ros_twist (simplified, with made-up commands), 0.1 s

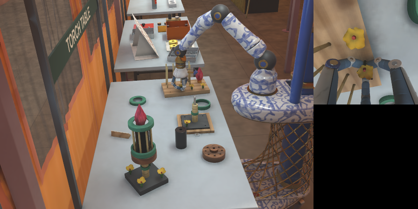R 488 -226 38, 1 -1 -100, 67 74 0, 8, tips 0 -15 132, 9 5 133, -9 5 133. Base. Camera 618 1648 985, 1 -87 -49, -100 2 -6

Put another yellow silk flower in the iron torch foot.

twist: {linear: {x: -0.003, y: 0.005, z: 0.097}, angular: {x: 0.00, y: 0.00, z: 0.00}}
gripper: {position: 0.000}
thumb: {thumb_x: 0.000, thumb_y: 0.000, thumb_z: 0.000}
index: {index_x: 0.000, index_y: 0.000, index_z: 0.000}
middle: {middle_x: 0.000, middle_y: 0.000, middle_z: 0.000}
cmd_vel: {linear: {x: 0.000, y: 0.000}, angular: {z: 0.00}}
